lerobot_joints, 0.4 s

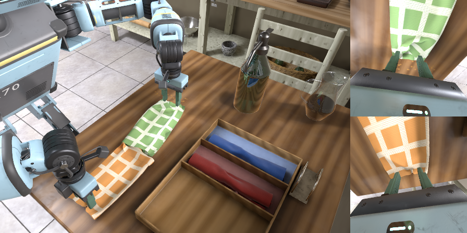R joints 124 27 -91 90 89 -89 -28, 562 -122 796, 0 -1 -100, 100 1 0, 46. L joints 134 60 -103 106 -87 84 141, 510 330 801, -1 0 -100, -99 -11 1, 46. Torso joints 283. Base. Camera 962 -244 1446, -43 56 -71, 80 60 0
{"right_j1.pos": 124.0, "right_j2.pos": 27.4, "right_j3.pos": -91.3, "right_j4.pos": 89.8, "right_j5.pos": 89.2, "right_j6.pos": -88.8, "right_j7.pos": -28.3, "right_grip.pos": 42, "left_j1.pos": 133.8, "left_j2.pos": 60.0, "left_j3.pos": -103.3, "left_j4.pos": 105.9, "left_j5.pos": -86.9, "left_j6.pos": 83.9, "left_j7.pos": 141.3, "left_grip.pos": 42, "t1.pos": 283.3, "forward.pos": 0.0, "left.pos": 0.0, "turn_left.pos": 0.0}

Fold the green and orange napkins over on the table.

{"right_j1.pos": 124.0, "right_j2.pos": 27.2, "right_j3.pos": -91.4, "right_j4.pos": 89.6, "right_j5.pos": 89.2, "right_j6.pos": -89.0, "right_j7.pos": -28.4, "right_grip.pos": 42, "left_j1.pos": 133.7, "left_j2.pos": 60.0, "left_j3.pos": -103.4, "left_j4.pos": 106.2, "left_j5.pos": -87.2, "left_j6.pos": 83.8, "left_j7.pos": 141.6, "left_grip.pos": 42, "t1.pos": 283.3, "forward.pos": 0.0, "left.pos": 0.0, "turn_left.pos": 0.0}
